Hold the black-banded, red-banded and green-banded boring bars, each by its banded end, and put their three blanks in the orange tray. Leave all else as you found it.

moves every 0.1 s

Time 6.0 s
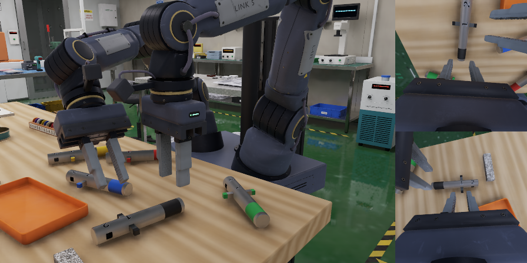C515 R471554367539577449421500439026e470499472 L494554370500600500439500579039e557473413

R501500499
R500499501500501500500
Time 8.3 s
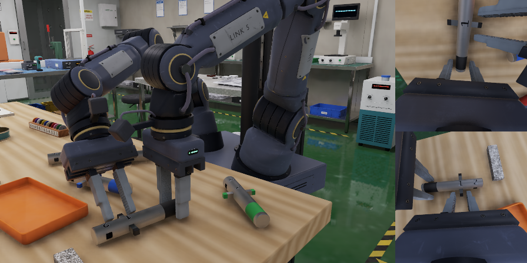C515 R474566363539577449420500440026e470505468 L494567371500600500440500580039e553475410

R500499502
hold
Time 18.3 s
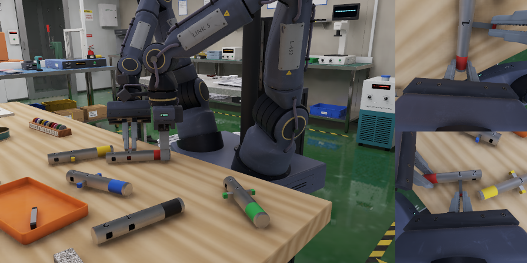C515 R462566446510576436401500485007e471467537 L484568436500600500486500599025e550469421

R498499519
R498499515
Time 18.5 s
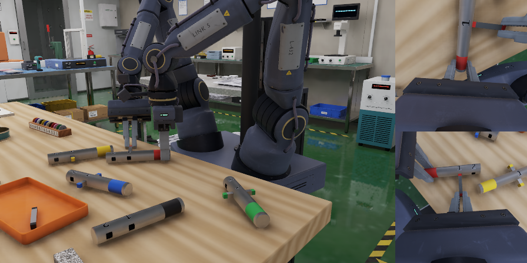C515 R461566450510576436401500485007e472467540 L484568436500600500486500599025e550469421

R499498509
R500491506
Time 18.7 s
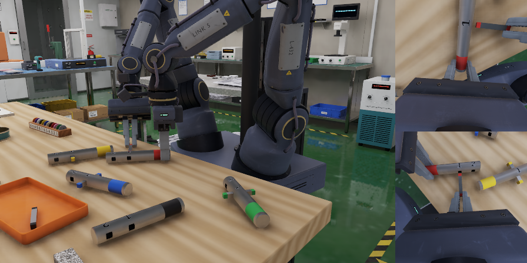C515 R461566451510577436401500485007e472467542 L484568436500600500486500599025e550469421

R500482503
R500472502
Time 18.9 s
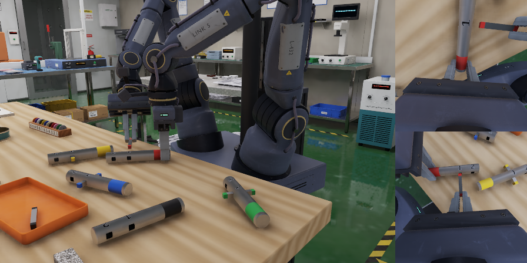C515 R461561452510577436401500485007e475466545 L484568436500600500486500599025e550469421

R500468501
R500478501
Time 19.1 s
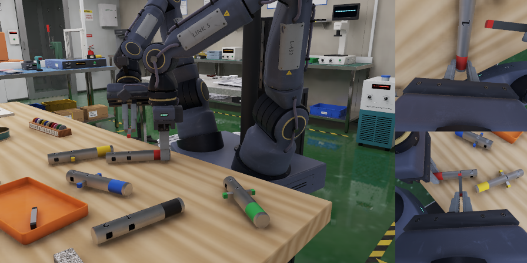C515 R461554452509576436401500485007e478466550 L484568436500600500486500599025e550469421

hold
hold
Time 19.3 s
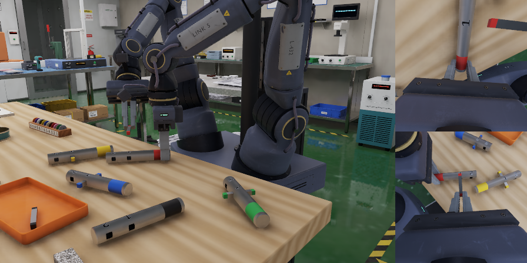C515 R461554452510577436401500485007e478466551 L484568436500600500486500599025e550469421

R501500500
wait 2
L501500501500500500515
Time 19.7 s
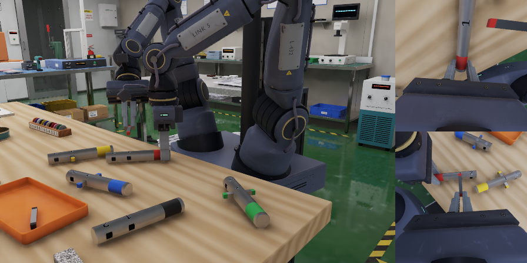C515 R461554452510577436401500485007e478466551 L484568436500600500486500599025e550469421

hold
hold
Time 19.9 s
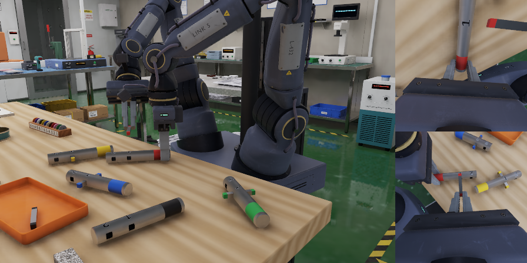C515 R461554452510577436401500485007e478466551 L484568436500600500486500599027e550469421

hold
hold
hold
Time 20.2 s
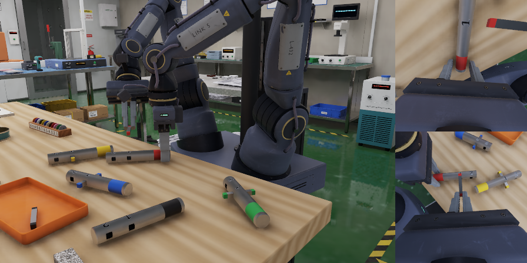C515 R461554452510577436401500485007e478466551 L484568436500600500486500599040e550469421

R499499496 L500495500
R496500487500499501500 L500487500
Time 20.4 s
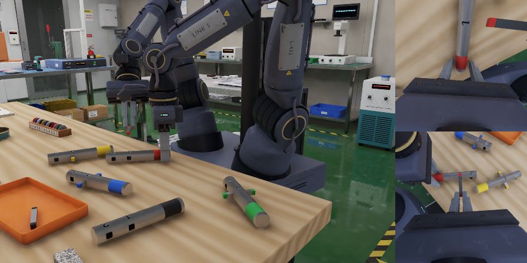C515 R461554451510576436401500485007e478466550 L484567436500600500486500599040e550469421

R492501475501498501500 L503480497500498500500
R487501463501497501500 L506477492500495500500
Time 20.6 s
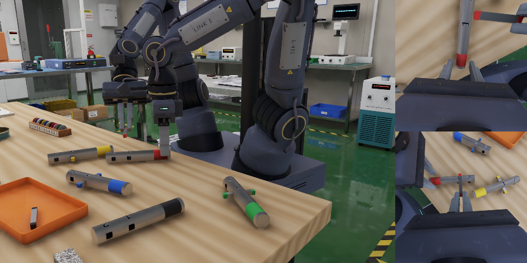C515 R459554446510577437401500484007e476466544 L484563435500600500485500599040e553469422

R484501456501496500500 L510480485500490500500
R482501453501495500500 L514488478500485500500
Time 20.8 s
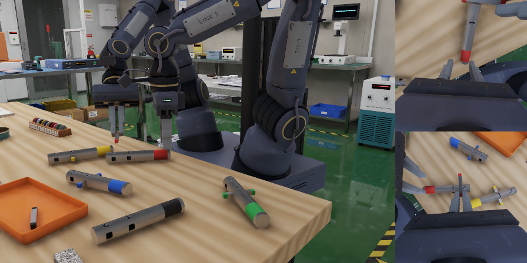C515 R456554439511578438402500482007e472466534 L485559433500600501481499598040e557468423

R482501452501495501500 L517495474500482500500
R483501453501496501500 L518498473500481500500
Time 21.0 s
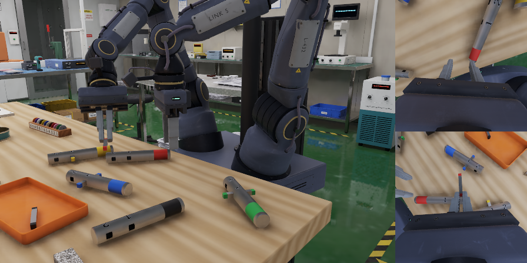C515 R451555426514579440403500477007e469469523 L490557426500600501465499594040e562468424

R483500454501496501500 L517498473499482500500
R482500454501496501500 L517498472499482500500
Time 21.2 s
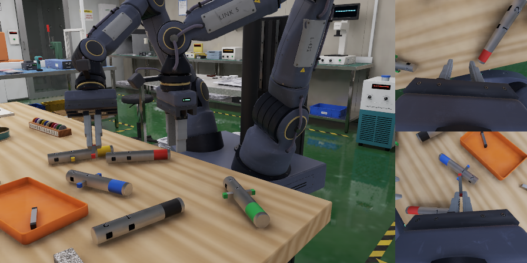C515 R448555418515580441403500475007e466472513 L492557422499600501455499590040e565468426

R482501453501496501500 L518498471500481499500
R483502453500496501500 L518499472500481499500
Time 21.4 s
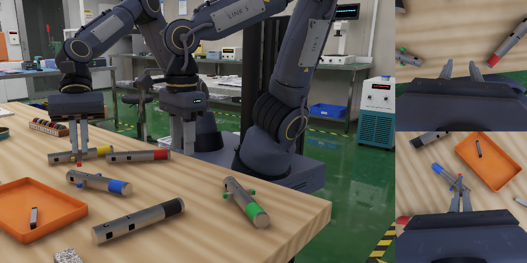C515 R443556406517581443404500471007e464476504 L497557414500600500441499580040e568467427

R482501452500496500500 L518498472500481500500
R482500454501496500500 L517498473500481500500
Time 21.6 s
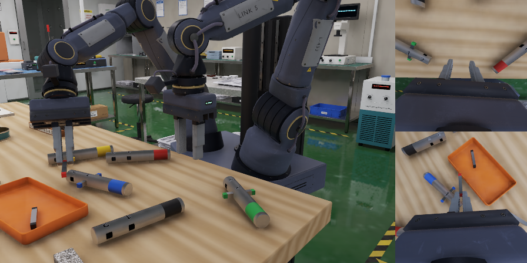C515 R440557398518581444405500468007e461483494 L500557409500600500432500573040e570467428

R483502455501496501500 L517498473499481500500
R484505459500496501500 L517498473499482500500
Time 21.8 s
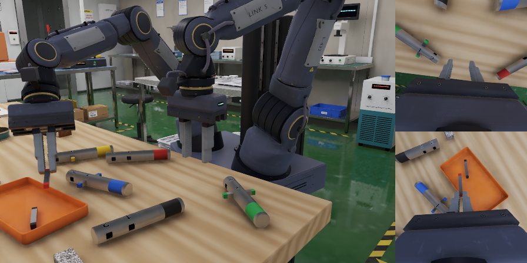C515 R435557385521582447407500464007e459492484 L504557401500600500420499560040e571467428

R487511468499497500500 L517498473500482500500
R493518482499498500500 L516498474500482500500
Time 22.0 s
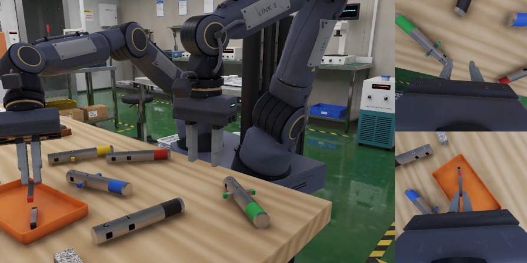C515 R433559379522582447407500462007e457502477 L507556396499600500414499552040e572467429

R497518493 L514498479500485500500
R499512498 L510498485499489500500
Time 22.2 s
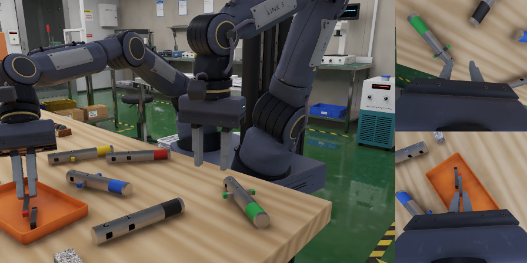C515 R431564375523582447408500461007e456506475 L511556389499600501407499538040e572467429

R499505501 L506499492499494499500
R500501502
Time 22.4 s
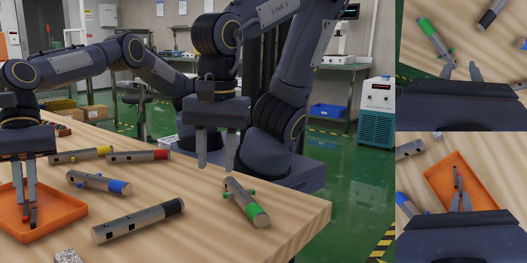C515 R431566375522582447408500461007e456507474 L512556387500600500406500533040e572467429

L501499501500499500500
R500499501
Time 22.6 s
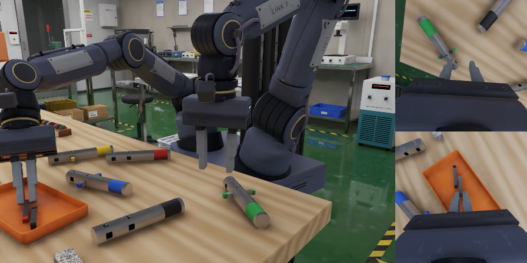C515 R431566375522582447408500461007e456507474 L512556387500600500405500532040e572467429

R500499501 L500499501
R500499501500500500519
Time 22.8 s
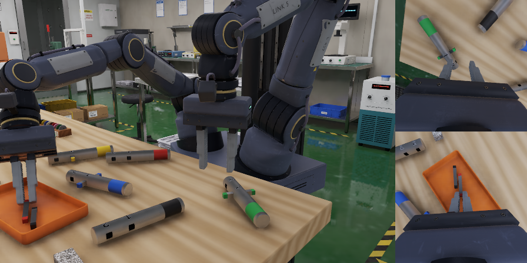C515 R431566375522582447408500461007e456507474 L513556387500600500405500532040e572467429

hold
hold
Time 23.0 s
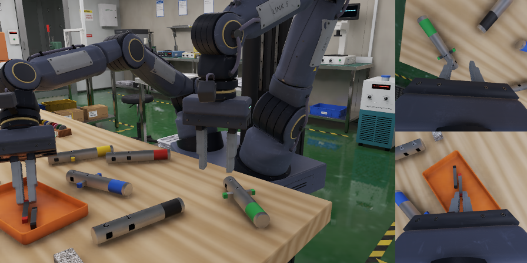C515 R431566375522582447408500461011e456507474 L512556387500600500405500532040e572467429

hold
hold
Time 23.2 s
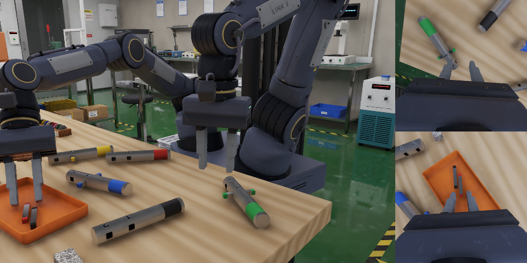C515 R431566375522582447408500461026e456507474 L512556387500600500405500532040e572467429

hold
R500495502 L501499501
R501487502 L502499499500499500500
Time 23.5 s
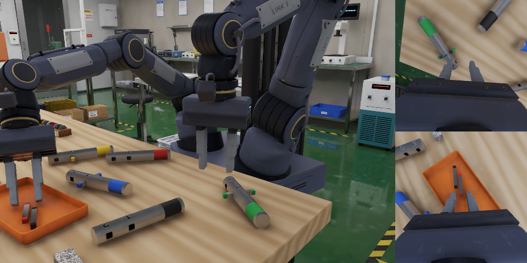C515 R431565375522582447408500461026e456507474 L512556387500600500405500532040e572467429

R507479503500498500500 L503499496500496500500
R516475504499494501500 L505499493500494500500
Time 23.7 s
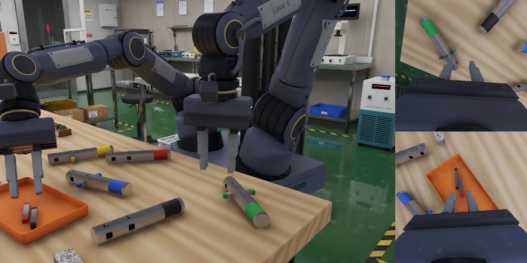C515 R432561376523582447408500460026e457505475 L513556386500600500404500530040e572467429

R528478506499490501500 L507499490500493500500
R540486508498486501500 L509498487500491500500
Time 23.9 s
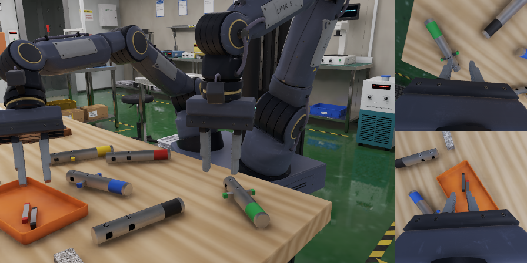C515 R438556376526582448411499454026e458502476 L514556384500600501403500525040e572468428

R549492510498482500500 L510498484500489500500
R552494511497481500500 L511499484499488500500
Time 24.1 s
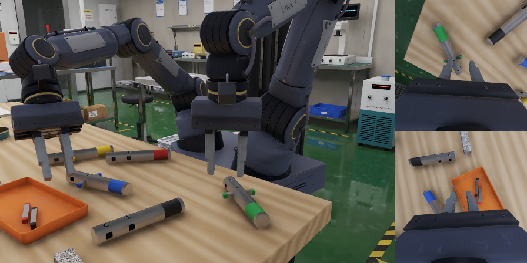C515 R448555378532581451418498442026e461497478 L517555380500600501401499516040e571468428

R550495510496481500500 L510499484499489500500
R551495511496481500500 L511498484500489500500
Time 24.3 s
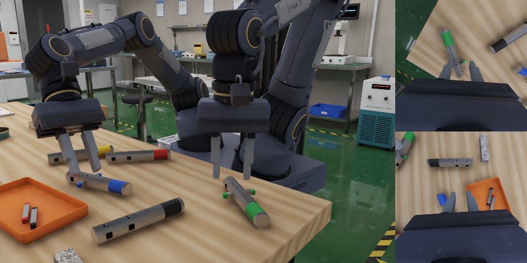C515 R457554379537580453425496434026e463494480 L518556377499600500400499510040e571468427

R551495511496482499500 L510498484500488500500
R552495511495482499500 L510499484500488500500
